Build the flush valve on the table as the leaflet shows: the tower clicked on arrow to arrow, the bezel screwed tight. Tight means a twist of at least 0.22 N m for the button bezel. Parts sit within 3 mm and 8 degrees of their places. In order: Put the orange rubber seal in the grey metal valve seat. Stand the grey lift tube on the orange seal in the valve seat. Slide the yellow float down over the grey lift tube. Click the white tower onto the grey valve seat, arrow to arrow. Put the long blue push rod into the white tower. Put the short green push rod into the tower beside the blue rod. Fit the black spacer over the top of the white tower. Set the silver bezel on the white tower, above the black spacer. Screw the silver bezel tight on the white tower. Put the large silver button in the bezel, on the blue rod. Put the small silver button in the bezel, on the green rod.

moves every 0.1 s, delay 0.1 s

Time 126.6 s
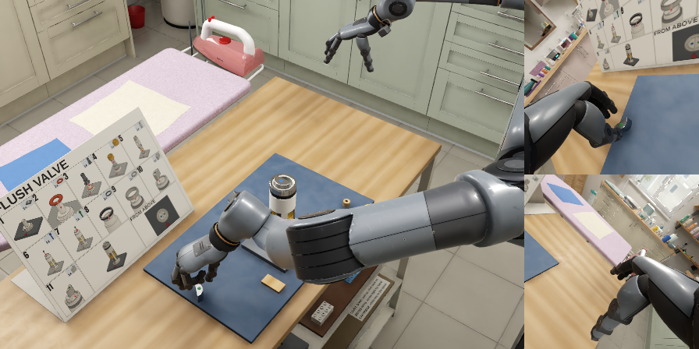C542 R557708587500600500411500545096t517487622i529606623m506607625r482607621e665650561 L464753439500600499597501523028t516476623i525431625m506431625r487460566e520651377

L500515500
L500513500
L501509499
hold
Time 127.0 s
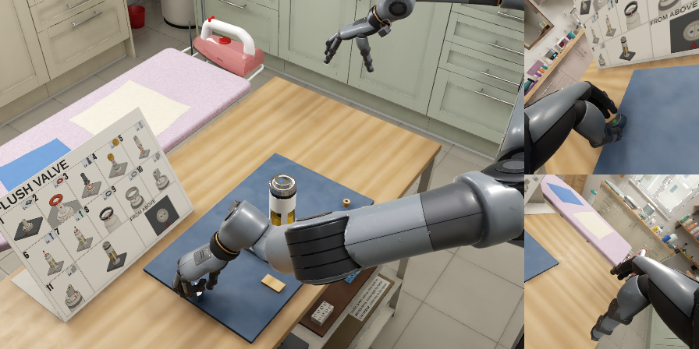C542 R557708587500600500411500545096t517487622i529606623m506607625r482607621e665650561 L464759439500600499598500522028t516476623i525431625m506431625r487460566e520655379

hold
Lt500498501i500504500m500503500
Lt500493501i499506500m500505500
Lt500493500i499506500m500505500
Lt500494500i499506500m500505500
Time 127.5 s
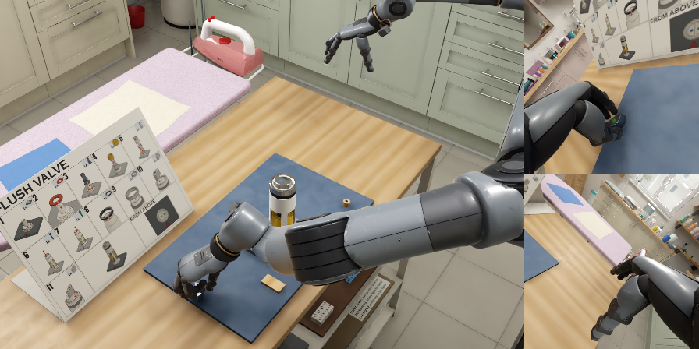C542 R557708587500600500411500545096t517487622i529606623m506607625r482607621e665650561 L464759439500600499598501522023t516474624i525435625m506434625r487460566e520656379

Lt500499500i500502500m500501500
Lt501495499i500503499m500502499r500500499
Lt501491497i500505498m500504498r500500497
Lt501489497i500506498m500505498
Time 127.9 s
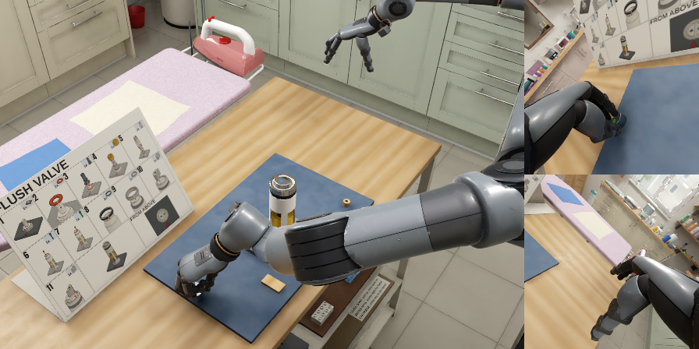C542 R557708587500600500411500545096t517487622i529606623m506607625r482607621e665650561 L464759439500600499598501522014t517469624i525439625m506437624r487460566e520656379

Lr500500497
Lr500500497
Lr500500497
Lr500500497
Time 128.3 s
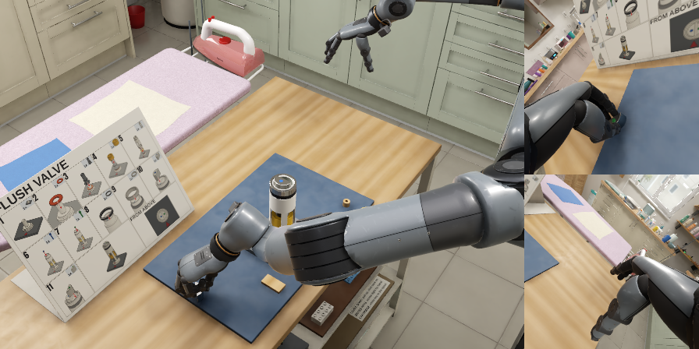C542 R557708587500600500411500545096t517487622i529606623m506607625r482607621e665650561 L464759439500600499598501522011t517467623i525439625m506439624r487460562e520656379

hold
L500497500r500499497
L500481501500497500500
L500463501500494500500
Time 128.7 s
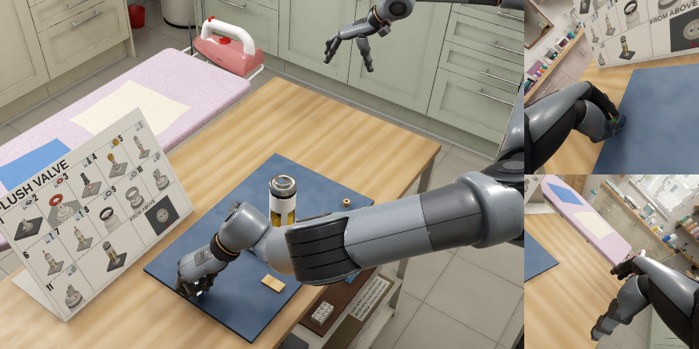C542 R557708587500600500411500545096t517487622i529606623m506607625r482607621e665650561 L464759439500600499598500522011t517467623i525439625m506439624r487459559e520655379

L501451501500493500500r500499499e500472492
Re500499501 L503447502500492500500e501469493
L504445504500491500500e502473495
L506445505500490499500e503476495
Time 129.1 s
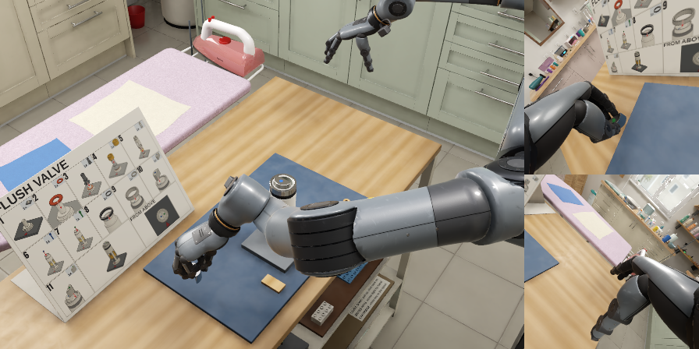C542 R557708587500600500411500545096t517487622i529606623m506607625r482607621e665650561 L464739440499600500595501532011t517467623i525439625m506439624r487458557e520645376

L508446507499491499500e503475499
L511447510499491499500e502478503
L516449515499490500500e501480507
L522455519499490500500e500481512
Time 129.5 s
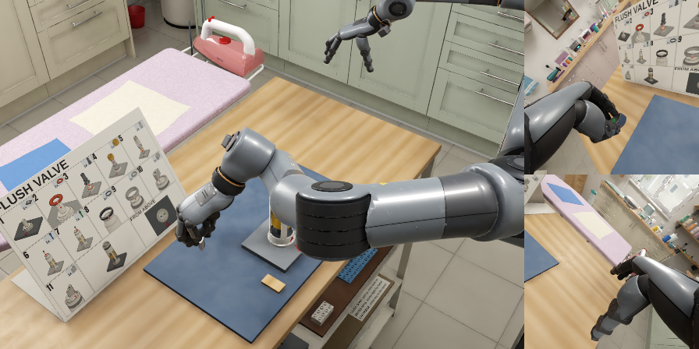C542 R557708587500600500411500546096t517487622i529606623m506607625r482607621e665650561 L468716443499600500589501545011t517467623i525439625m506439624r487458557e521634374

L530467527500491499500e498486519
L536478533500491499500e496491526
L539490536499491500500e494497533
L541497537499491500500e494501538
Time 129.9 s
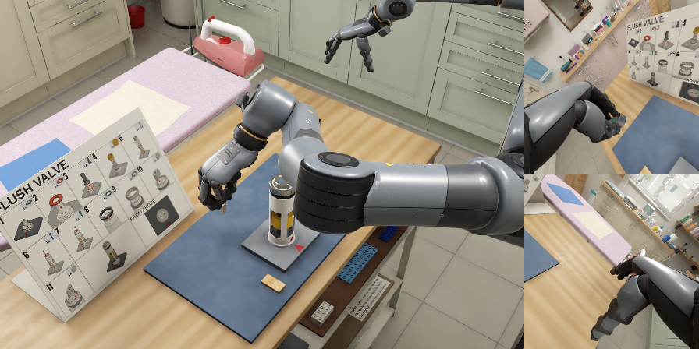C542 R557708587500600500411500545096t517487622i529606623m506607625r482607621e665650561 L480701453499600500582501557011t517467623i525439625m506439624r487458557e521628382

L542501537500491499500e496503540
L542501537500491499500e499502542
L541503537500490500500e505491548
L539507535500491500500e510485550
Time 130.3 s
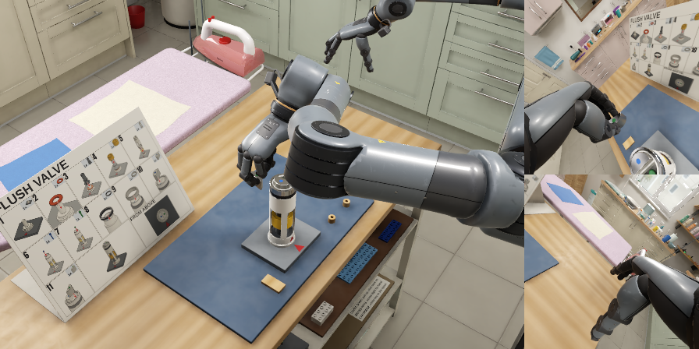C542 R557708587500600500411500546096t517487622i529606623m506607625r482607621e665650561 L498700469499600499573501568011t517467623i525439625m506439624r487458557e519629399

L529513526500493500500e509493538
L518518515500495499500
L507514505
L501505500
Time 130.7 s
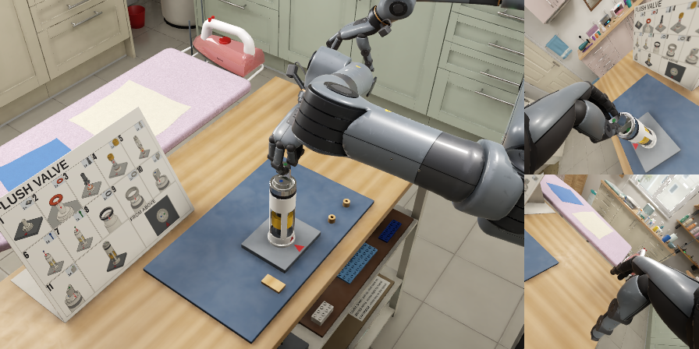C542 R557708588500600500411500546096t517487622i529606623m506607625r482607621e665650561 L511706481499600499565502576011t517467623i525439625m506439624r487458557e523626416

hold
hold
hold
L500500501
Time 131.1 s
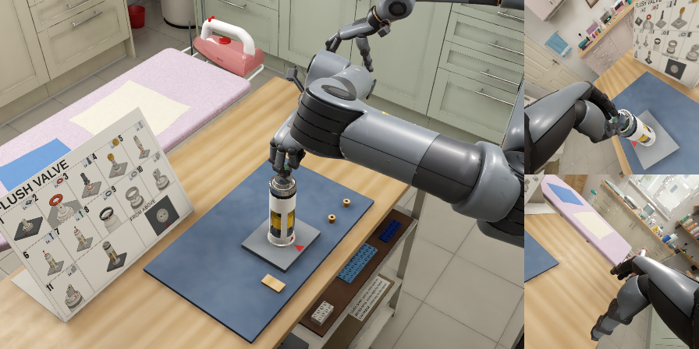C542 R557708587500600501411500545096t517487622i529606623m506607625r482607621e665650561 L511707481499600499565501576011t517467623i525439625m506439624r487458557e523627416

L500501501498500502500e503497507
L501503502494500505500e508493519
L503504503491500507500e513490528
L504504504490500507500e516490531
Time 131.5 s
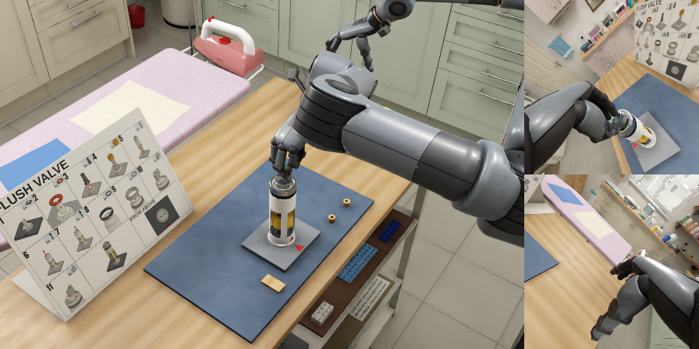C542 R557708587500600500411500545096t517487622i529606623m506607625r482607621e665650561 L511708481496600495565506576011t517467623i525439625m506439624r487458557e524626420

L503503504490500507500e517492530
L502503503491499507500e518493528
L501503502494499505500e515494521
L501504500e510495512
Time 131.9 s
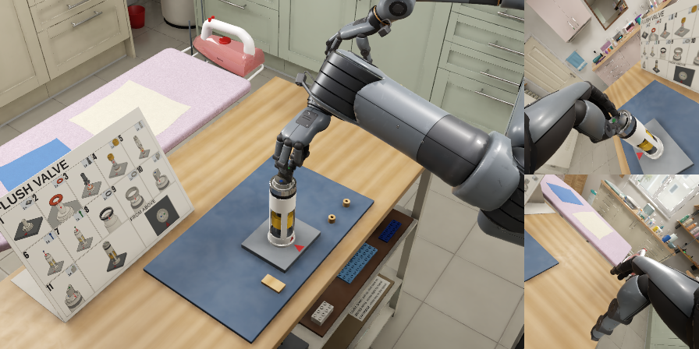C542 R557708588500600500411500546096t517487622i529606623m506607625r482607621e665650561 L512709482485597481563524574011t517467623i525439625m506439624r487458557e532622433

Le506495506
L500501500
L501500502e504497504
Le504497504
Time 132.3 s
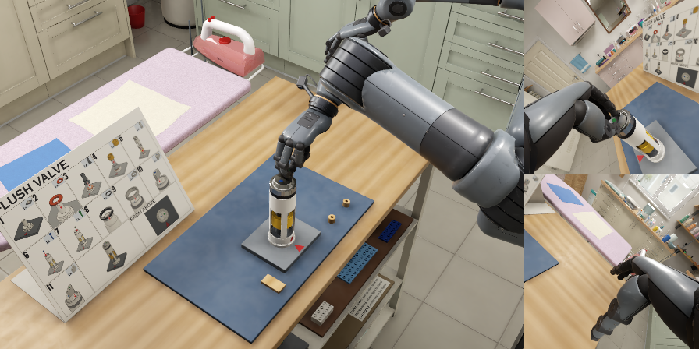C542 R557708587500600500411500545096t517487622i529606623m506607625r482607621e665650561 L512710482483596479562527574011t517467623i525439625m506439624r487458557e535620437

L501500501501500500500
L500501499503500498500
L498501498505500496500
L497500496508501494500
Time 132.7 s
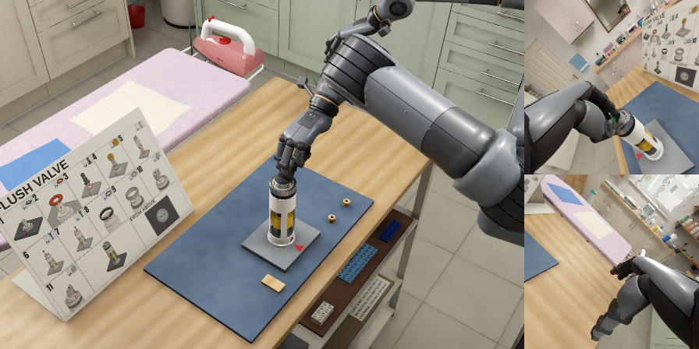C542 R557708587500600500411500545096t517487622i529606623m506607625r482607621e665650561 L512710483484597481562525574011t517467623i525439625m506439624r487458557e535619436

L497500496509501493500
L497500496509500493500
L498500497506499495500
L499500498503500498500
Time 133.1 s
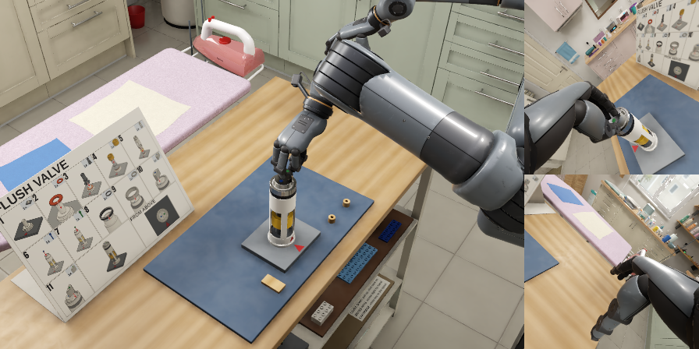C542 R557708587500600500411500545096t517487622i529606623m506607625r482607621e665650561 L511711482494600493564509576011t517467623i525439625m506439624r487458557e531617428

hold
hold
hold
Lt500496499i500503499m500502499
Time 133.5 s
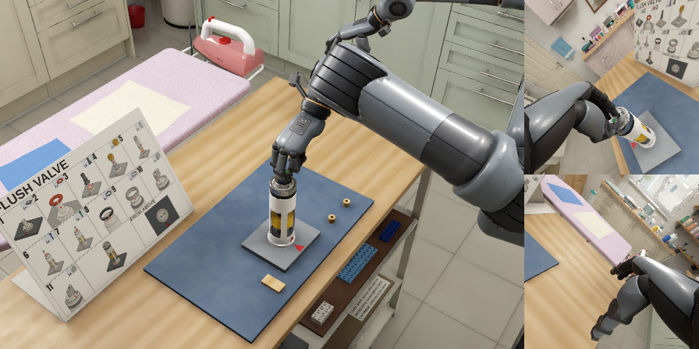C542 R557708587500600500411500546096t517487622i529606623m506607625r482607621e665650561 L511711481496600495565506576011t517467623i525439625m506439624r487458557e530617426

Lt501500500i500501500m500501500
Lt500501500i500499500m500499500
Lt500501500i500498500m500498500
Lt500502500i500497500m500497500
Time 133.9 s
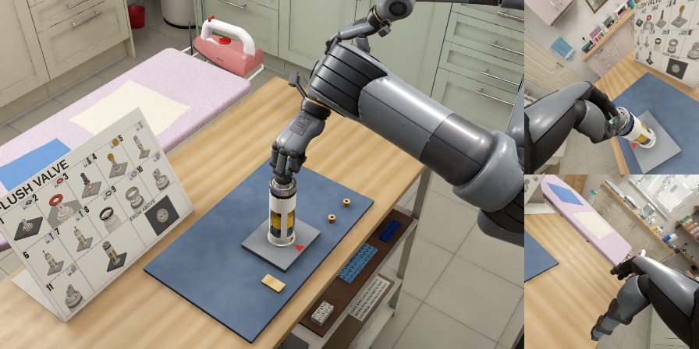C542 R557708587500600500411500546096t517487622i529606623m506607625r482607621e665650561 L511711481496600495565506576014t517469624i525438625m506438624r487458557e530617426

Lt500502500i500497500m500497500
Lt500504500i500496500m500497500r500501502
Lr500501505
Lr500501505
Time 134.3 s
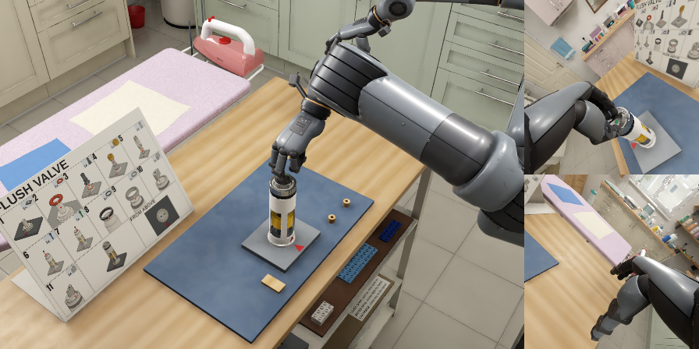C542 R557708587500600500411500545096t517487622i529606623m506607625r482607621e665650561 L511711481496600495565506576021t517472624i525434625m506434624r487459558e530617426

Lm500499501r500501506
Lt500501500r500501505
hold
Lr500500502
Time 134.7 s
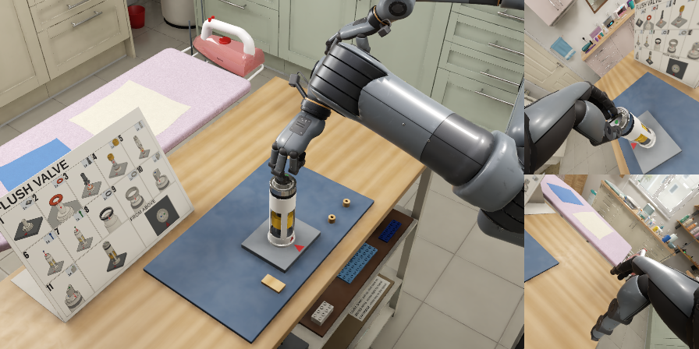C542 R557708587500600500411500545096t517487622i529606623m506607625r482607621e665650561 L511711481496600495565506576023t517473624i525433625m506433625r487460565e530617426

hold
hold
L499486498t500505500i501495500m500495500
L498473494t500511500i501489500m500489500
L496467482t500512500i501488500m500488500
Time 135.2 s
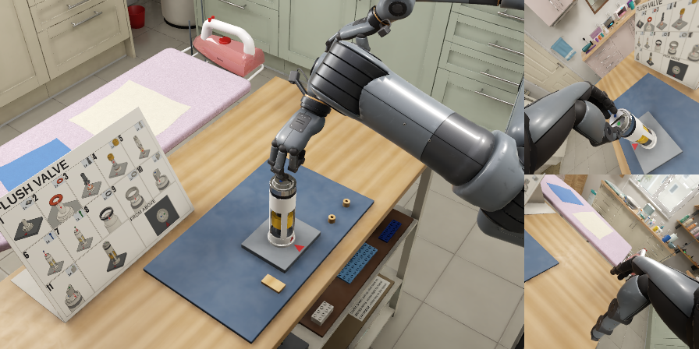C542 R557708587500600500411500545096t517487622i529606623m506607625r482607621e665650561 L511707481496600495565506576029t517476624i526430625m506430625r487460567e530615425

L494468471
L492471463e502477463
L491477461
L492490468
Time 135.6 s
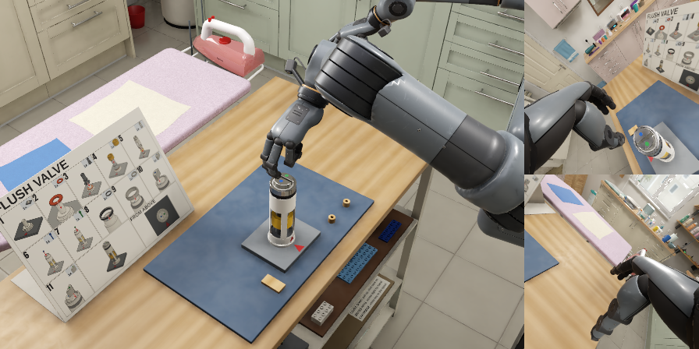C542 R557708587500600500411500545096t517487622i529606623m506607625r482607621e665650561 L508694468496600496565506576049t516486624i527420625m506420625r487460567e530606412

L494501477
L497504489
L499502497
hold
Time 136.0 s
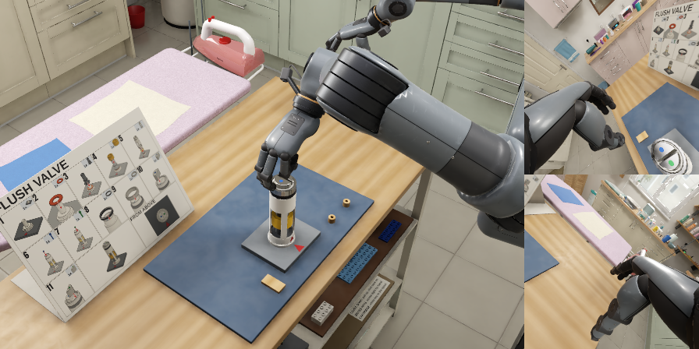C542 R557708587500600500411500545096t517487622i529606623m506607625r482607621e665650561 L506693459496600496564506576049t516486624i527420625m506420625r487460567e530604402

hold
hold
hold
hold
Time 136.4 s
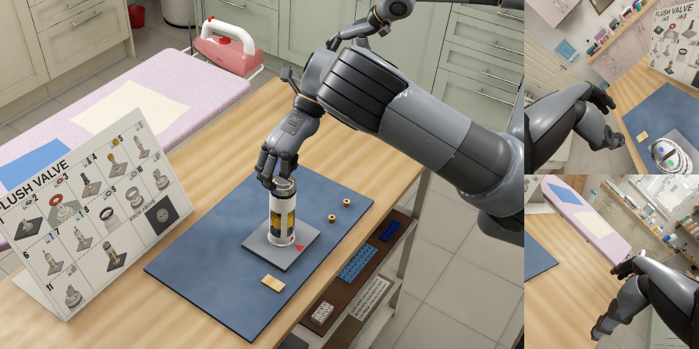C542 R557708587500600500411500545096t517487622i529606623m506607625r482607621e665650561 L506693459496600495564506576049t516486624i527420625m506420625r487460567e530604402

hold
hold
hold
hold
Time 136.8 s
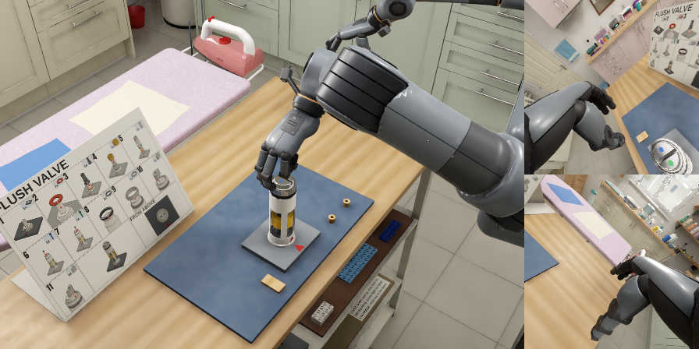C542 R557708587500600500411500546096t517487622i529606623m506607625r482607621e665650561 L506693460496600495564506576049t516486624i527420625m506420625r487460567e530604402

hold
hold
hold
hold
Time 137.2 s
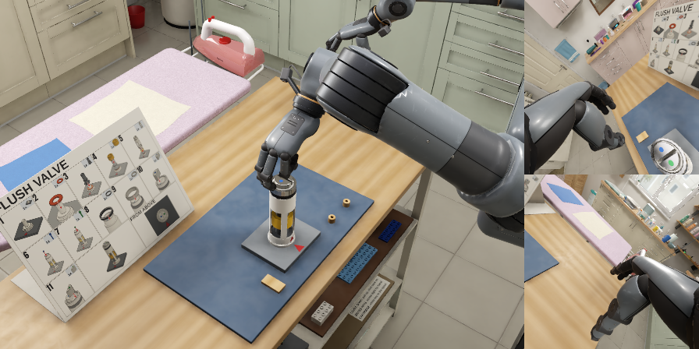C542 R557708587500600500411500546096t517487622i529606623m506607625r482607621e665650561 L506693460496600495564506576049t516486624i527420625m506420625r487460567e530604402

done
